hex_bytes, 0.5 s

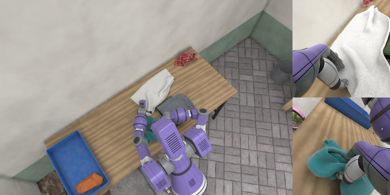R -1 1923 596, 0 100 0, -96 0 -29, 9, tips 14 38 122, 16 62 125, 5 62 125, -12 59 122. L -112 1964 843, 0 99 15, 2 16 -99, 30, tips 14 -25 124, 21 -69 126, 4 -69 126, -12 -70 121. Base. Camera 1983, -4 90 43, 100 5 0

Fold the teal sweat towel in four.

8A27F67EC800800800FFF80080080080080080080080080080080080080080080080080080084C800800800800800800800800800800800800800800800
